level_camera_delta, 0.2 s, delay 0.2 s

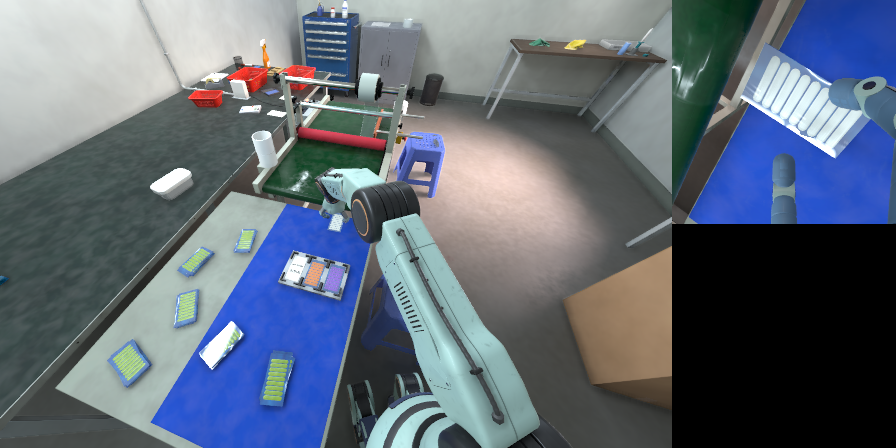R 6 708 652, 11 94 32, -28 34 -90, 114, tips 0 -112 126, 36 21 147, -36 21 147. Base. Head -7 50. Camera 734, 0 77 64, 100 0 0

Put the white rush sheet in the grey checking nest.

R501513506500497500500t500500500i500501499m500500500 B500500500
